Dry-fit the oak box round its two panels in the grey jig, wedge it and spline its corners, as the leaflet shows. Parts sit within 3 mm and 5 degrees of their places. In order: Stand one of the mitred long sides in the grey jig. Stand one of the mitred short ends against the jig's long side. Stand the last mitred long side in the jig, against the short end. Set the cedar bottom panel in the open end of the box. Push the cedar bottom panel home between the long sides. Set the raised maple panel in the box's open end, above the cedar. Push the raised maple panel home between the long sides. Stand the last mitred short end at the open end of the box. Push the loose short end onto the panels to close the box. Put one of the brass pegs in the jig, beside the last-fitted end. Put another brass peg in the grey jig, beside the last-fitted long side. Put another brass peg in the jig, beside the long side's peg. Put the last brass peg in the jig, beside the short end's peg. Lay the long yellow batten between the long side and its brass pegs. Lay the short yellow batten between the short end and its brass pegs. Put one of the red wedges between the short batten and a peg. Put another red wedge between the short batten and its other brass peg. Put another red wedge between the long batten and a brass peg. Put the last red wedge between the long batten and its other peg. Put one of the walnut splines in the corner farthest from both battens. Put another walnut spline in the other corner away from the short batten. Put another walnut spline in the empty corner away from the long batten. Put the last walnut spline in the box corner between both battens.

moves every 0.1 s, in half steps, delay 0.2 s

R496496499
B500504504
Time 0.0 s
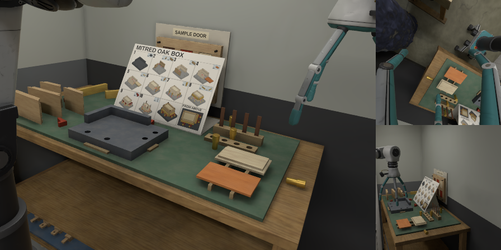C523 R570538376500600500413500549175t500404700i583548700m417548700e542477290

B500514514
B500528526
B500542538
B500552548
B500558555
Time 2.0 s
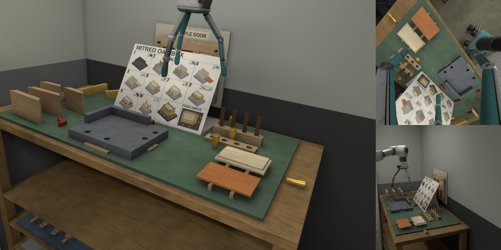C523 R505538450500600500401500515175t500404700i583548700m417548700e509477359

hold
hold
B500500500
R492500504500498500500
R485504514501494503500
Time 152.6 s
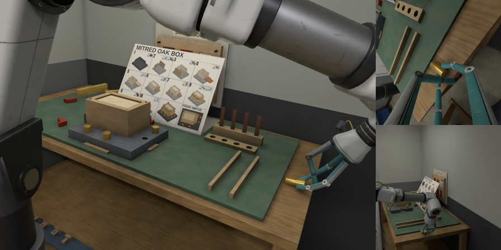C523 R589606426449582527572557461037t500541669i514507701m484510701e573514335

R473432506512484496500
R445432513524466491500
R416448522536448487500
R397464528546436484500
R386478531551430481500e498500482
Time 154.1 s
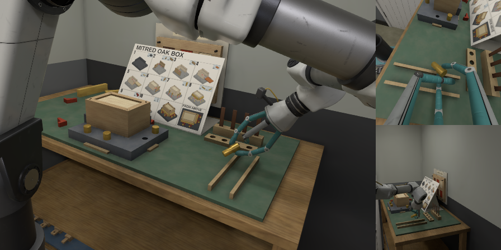C523 R539591442442575532558510581038t500541669i514508701m484511701e572516329

R382486536561432476500
R382486536562434474500
R382486536562434474500
R382486536563436475500
R382486536564436473500
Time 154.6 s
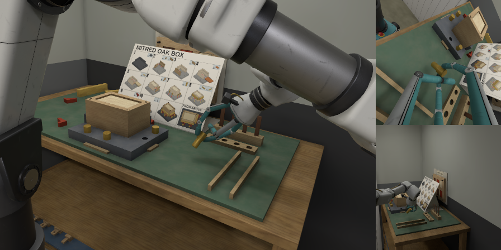C523 R517588449439571534517470594038t500541669i514508701m484511701e568526333

R382486536564436473500
R383486534564438473500
R385488535564440473500
R390492532562444474500
R411510525549454479500
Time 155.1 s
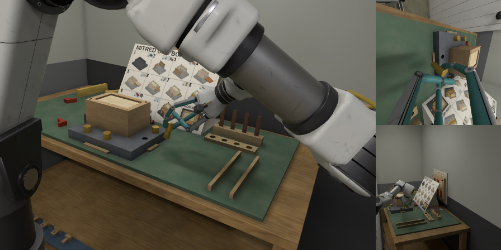C523 R494586457436567536470434569038t500541669i514508701m484511701e562539341

R439526517534468486500
R468526508520484492500
R484516503
hold
hold
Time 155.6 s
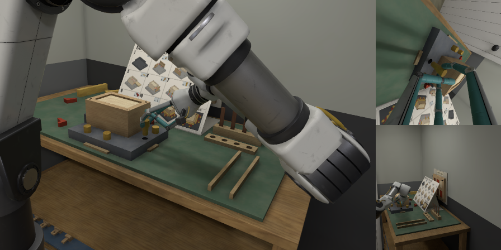C523 R478589462433564538445423533038t500541669i514508701m484511701e555548348

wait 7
R498498499
hold
hold
R499498497
hold
hold
R498500499492500497500
R499502502487500495500
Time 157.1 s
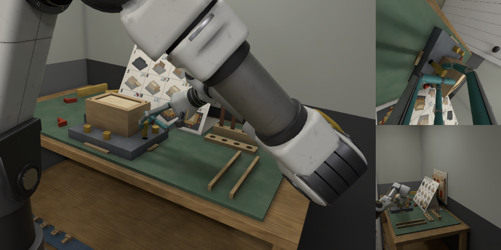C523 R477590462433564538444423532038t500541669i514508701m484511701e555549348

R499502504485500495500
R499504502489500496500
R498508499
R499510497496500499500
hold
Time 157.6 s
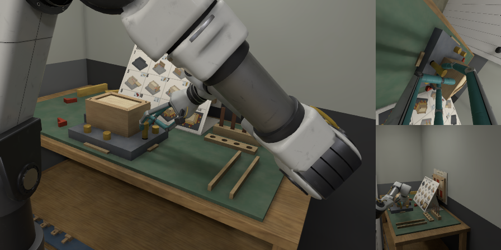C523 R478591463435568534443427537038t500541669i514508701m484511701e555548351

hold
hold
hold
R497508497
R496518499
R497526497
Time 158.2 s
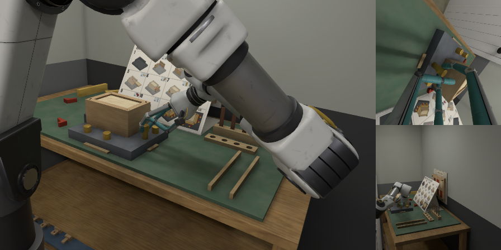C523 R478593462435569532442428538038t500541669i514508701m484511701e554549352

R498526499
R499524497
R498518499
hold
hold
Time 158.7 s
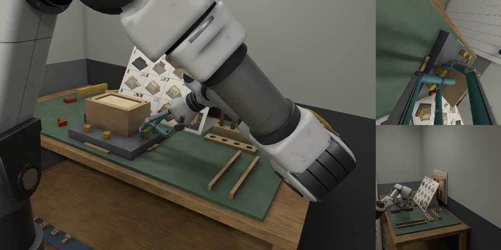C523 R478597462435569532442428538038t500541669i514508701m484511701e553550352

hold
hold
Ri510506500m490506500
Ri509505499
R497498497i509505499m490505499
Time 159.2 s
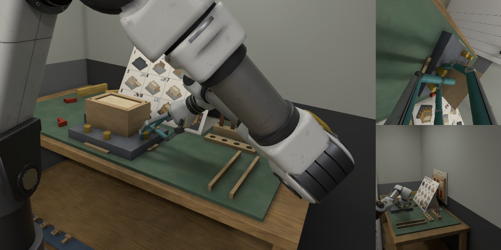C523 R478599462435569532442428538038t500541669i515508701m484511701e553551351

Ri508504499m494502499
R497500497i503502500m499499499
Rm501498500
Ri498499500m502498500
hold
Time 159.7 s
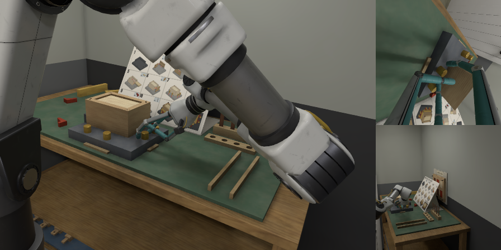C523 R478599462435569532442428538055t500541669i527515700m473516700e553551351

hold
R508476494
R526454492497502501500
R561440495492506504500
R593440500487512506500
R616442506482518509500
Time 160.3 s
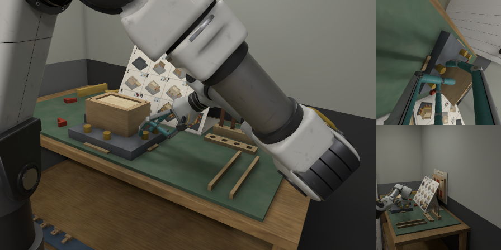C523 R480595462435569532443428539053t500541669i525515700m475514700e554549351

R628444508480522510500
R634446510480522510500
R636446510479522512500
R636446510479522512500
R636446510479522512500
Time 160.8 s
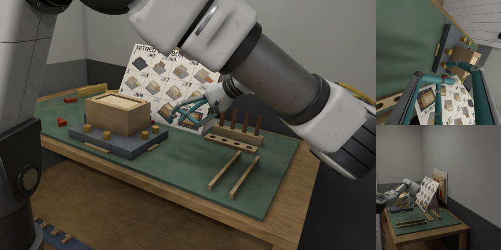C523 R505585463435569532453430555053t500541669i525515700m475514700e563537349

R637446509478522509500
R634446510478524509500
R632448509478522509500
R626450509480522510500
R607458507483518507500
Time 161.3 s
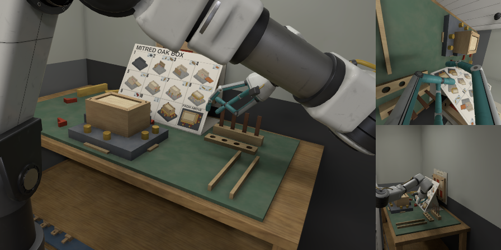C523 R535573466435569532470438573053t500541669i525515700m475514700e569526351

R582466502487514506500
R549478500
hold
R507492498498502499500
hold
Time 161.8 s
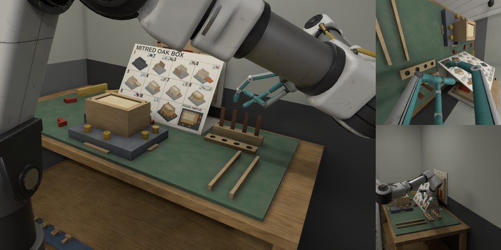C523 R551568467434568532480443580053t500541669i525515700m475514700e569523356

R498496499
hold
R496498499 B500500503
B500503513
B499507528
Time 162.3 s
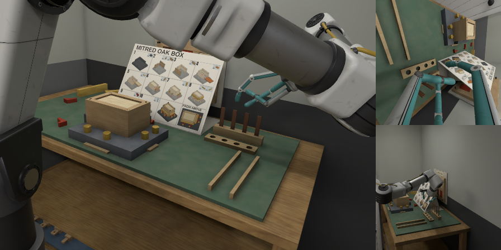C523 R552567467435569532480444580053t500541669i525515700m475514700e570523356

B498510542
B497513553
B497515562
B497517568
B497517571
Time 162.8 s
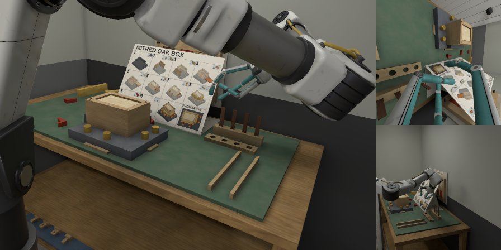C523 R528568483431569522469444576053t500541669i525515700m475514700e563523373

B496517571
B496515568
B497514562
B498512553
B498510542
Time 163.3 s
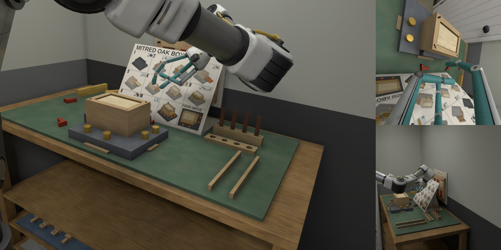C523 R479567503428569503449444566053t500541669i525515700m475514700e542523405

B499507528
B500503514
B501499508
B505496516
B509493530
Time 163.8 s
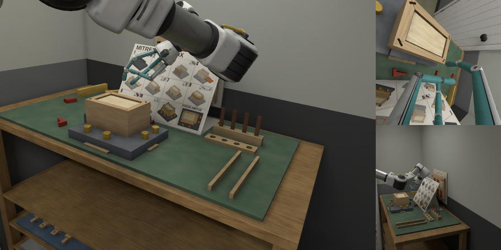C523 R456567507428569495442444559053t500541669i525515700m475514700e528523420

B514490543
B517488554
B521486563
B522485569
B523485572
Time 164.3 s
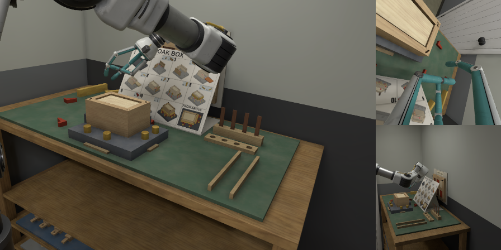C523 R434568521429569484434444550053t500541669i525515700m475514700e519523441

B523485571
B522486567
B519488560
B516490550
B512491538
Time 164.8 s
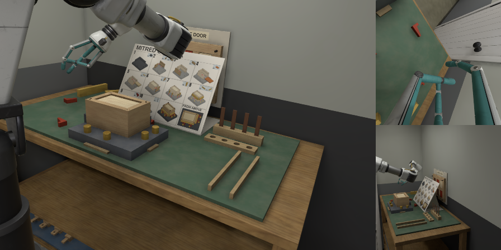C523 R388568534436569466423444531053t500541669i525515700m475514700e491523480

B507494524
B503498510
hold
hold
hold
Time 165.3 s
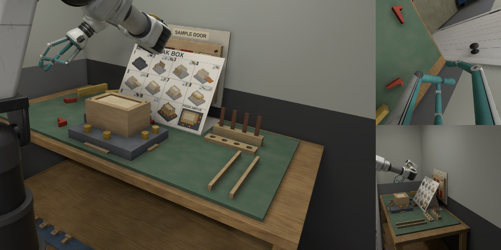C523 R370568536440569460421444523053t500541669i525515700m475514700e475523495

hold
hold
hold
hold
hold
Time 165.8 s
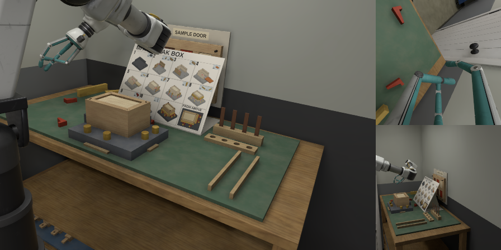C523 R370567536440569460421444523053t500541669i525515700m475514700e475523495

R513504513503504492500t500444528i493496500m507496500
R526514534506508483500i498499499m502499499
R543524559508514471500t500448519i505503500m495503500
R556532578510520463500t500468505i512507500m488507500
R565538590514524458500t500474501i514508500m486508500
R569542595517526457500t500479500i515508500m486508500
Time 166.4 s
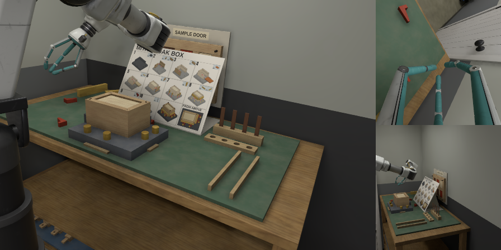C523 R373570541443574463418449525035t500483698i523514699m476514700e474522496

R570544598519528458500t500483500i515508500m485508500
R570544598521530458500t500484500i515509500m485509500
R570544598521530458500t500484500i515509500m485509500
R568544597522530459500t500484500i515509500m485509500
R569544595524530460500t500484500i514508500m485508500
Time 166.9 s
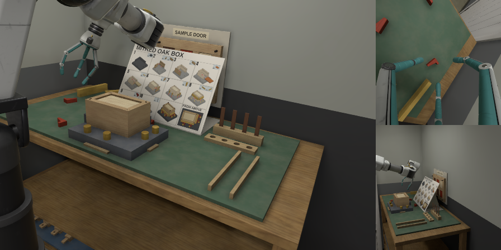C523 R388580562462590480412471536096t500445700i547527700m453527700e468519499

R565542590525530464500t500484500i514508500m486508500
R554536576523526470500t500483500i514508500m486508500
R543526559519520477500t500484499i514508499m486508499
R526516534513512486500t500487499i512507499m489507499
Rt500493500i507504500
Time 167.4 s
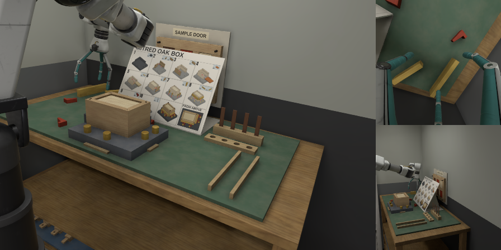C523 R403590582485599500415487551153t500416700i572541700m428541700e459520501

hold
hold
hold
hold
hold
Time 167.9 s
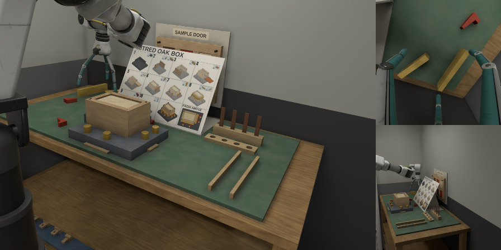C523 R407593588491599506417489555175t500404700i584548700m417548699e457520501

hold
R500496494
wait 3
Rt500490496i509505496m492504497
Rt500485494i512507494m488507495
Ri510506495m489506495
hold
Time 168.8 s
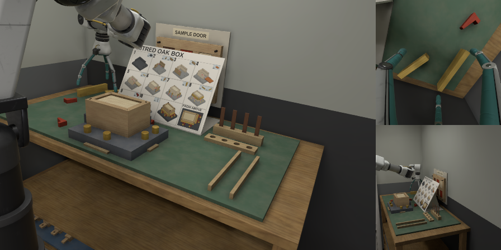C523 R406593588491599506417489555175t500397697i589551697m412551698e458520501

hold
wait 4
R499516496
R499538497
R499554497
R498554499
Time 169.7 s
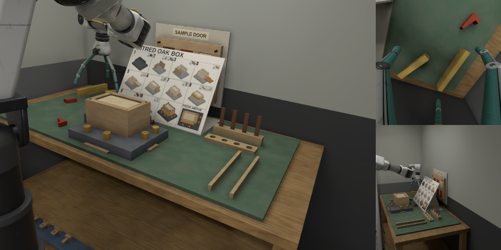C523 R406593588491599506417489555175t500389694i596555694m404555694e458521501

R501538498500500500500
hold
hold
hold
hold
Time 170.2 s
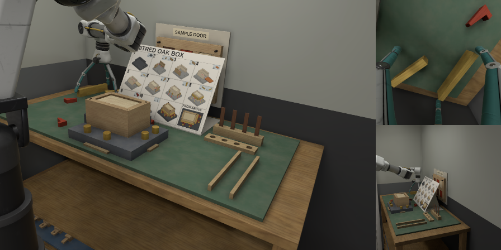C523 R406603588491599506417489555175t500389694i596555694m404555694e454524500

Ri493496504m507496504
Ri492495504m509495504
Ri493496503m507496503
Ri492496503m508496503
Ri489496504m512495505
Ri486496505m515495506
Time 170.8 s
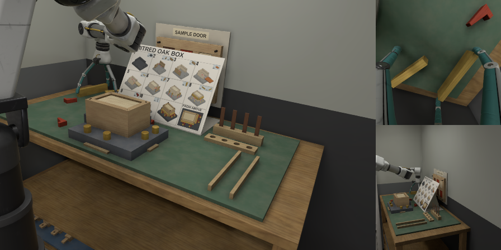C523 R406603588491599506417489555175t500389694i592552696m408552696e454524500

Ri483497506m519495507
Ri481497506m521497507
Ri478498507m522498507
hold
hold
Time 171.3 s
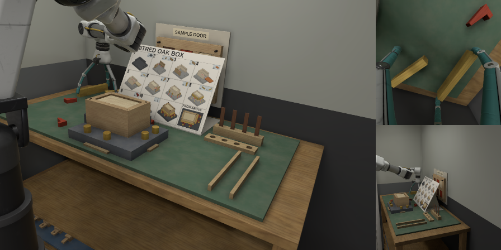C523 R406603588491599506417489555175t500389694i591550697m410550697e454524500

R494478481498508499500
R484458465498520499500
R469440437497536501500e548492495
R457432409497552501500
R449426390495562502500
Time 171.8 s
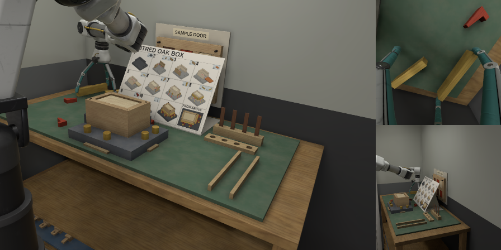C523 R405601586491599506419490558175t500389694i590551697m410551697e456524500

R445426382495568502500
R444426379495570502500
R442426379495572502500
R441426381495572502500
R443426381494572504500
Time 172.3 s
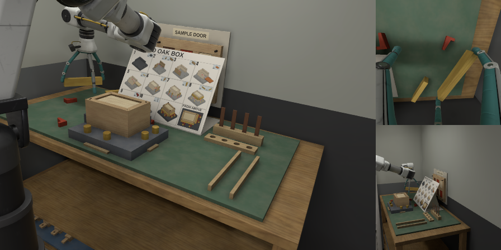C523 R395587567493599507449490586175t500389694i590551697m410551697e468523498

R445428384494570504500e491500501
R447430389495566502500e494478511
R454442404497556503500e495466515
R464454424497544501500e497464516
R480470453497528501500e501472511
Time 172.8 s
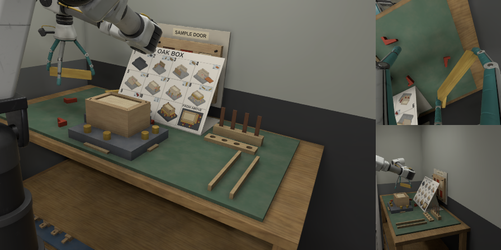C523 R384573543494600507496492600175t500389694i590551697m410551697e468523497

R491484476e502484505
R498492489
hold
hold
hold
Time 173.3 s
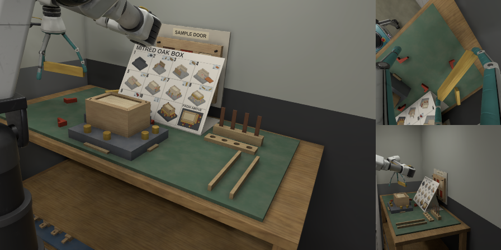C523 R379567534495600508516493598175t500389694i590551697m410551697e467518500

B496501496
B484503485
B468506471
B457509460
B453510456
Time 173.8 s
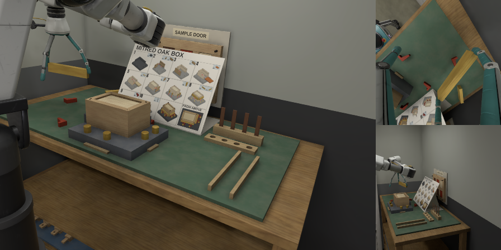C523 R387568532496600507519494598175t500389694i590551697m410551697e471518496

B456509459
B466507469
B482504484
B490499490
B482494481
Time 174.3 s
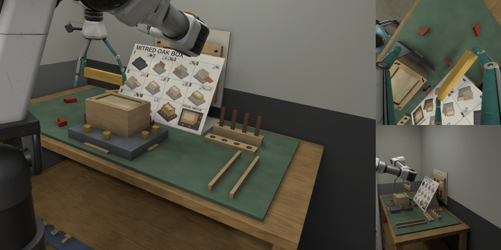C523 R424567515496600508532493594175t500389694i590551697m410551697e503518468

B467490467
R518492491 B457488457
B455488455
B461491461
B474495475
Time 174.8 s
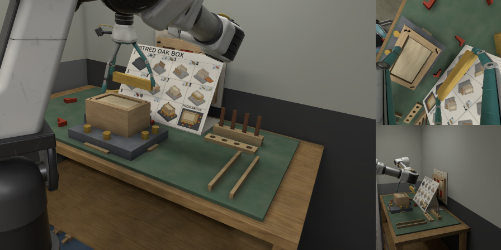C523 R456567506497600508543494590175t500389694i590551697m410551697e526518452

B490499490
hold
hold
hold
hold
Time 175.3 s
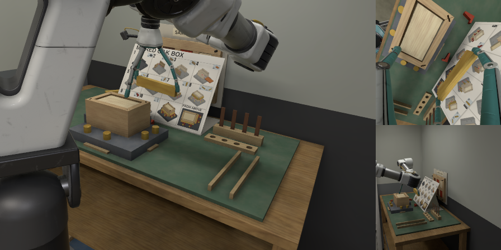C523 R472568499498600508548494587175t500389694i590551697m410551697e543519437

hold
hold
hold
hold
hold
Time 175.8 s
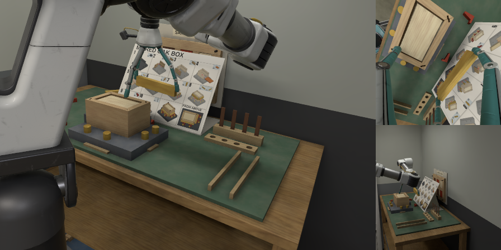C523 R472568499498600508548494587175t500389694i590551697m410551697e543518437

R482496477
R466494459501500498500e497498503
R442492429e493492508
R423490408501500496500e487488514
R412492394501498496500e476488521
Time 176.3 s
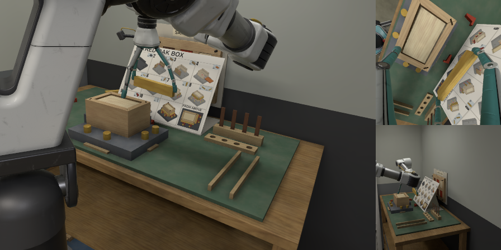C523 R469567496498600509548493587175t500389694i590551697m410551697e543519437

R407492388499498496500e469482528
R405492387499498496500e461474533
R407490388499500496500e453468539
R406492386499500496500e442470541
R408496391499500496500e437468542
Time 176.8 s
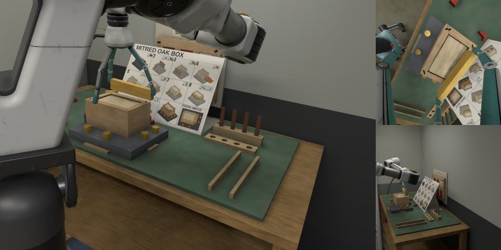C523 R452566475501600509547491588175t500389694i590551697m410551697e537516442

R420516413499498496500e435478535
R435542442499498496500e446500522
R458576469e469526504
R478600484e491540490
R494600492
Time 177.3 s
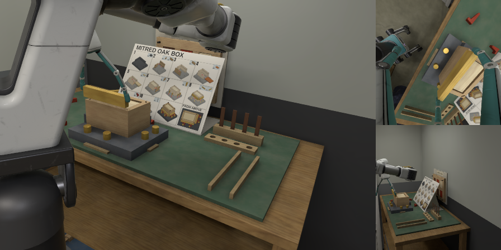C523 R436570458505599509546489588175t500389694i590551697m410551697e523512450

R499582496
R499552496
hold
hold
hold
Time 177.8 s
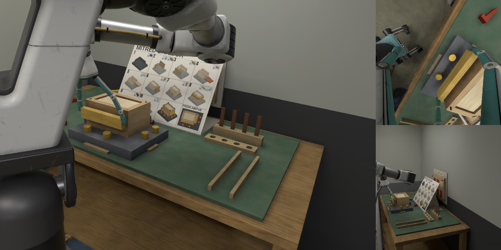C523 R434586457505599509546490588175t500389694i590551697m410551697e522519449

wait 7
R500498500
hold
hold
hold
hold
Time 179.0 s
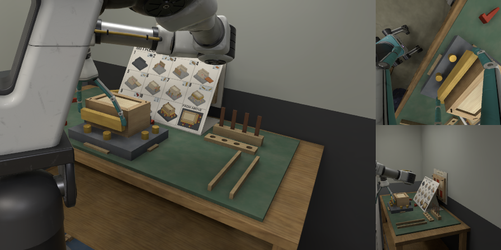C523 R434587457505599509546490588175t500389694i590551697m410551697e522520448

R501506503497500501500
R504518508495502502500
R504530508
R502536505
R502530505
R502518507500502500500
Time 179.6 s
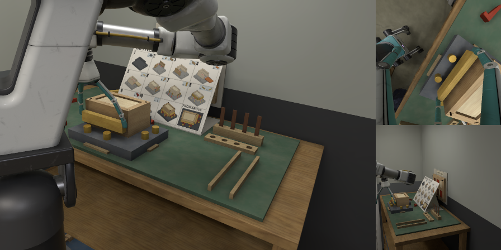C523 R435590458504600507547492588175t500389694i590551697m410551697e523520448

R502508507
R501502504500504500500
hold
hold
hold
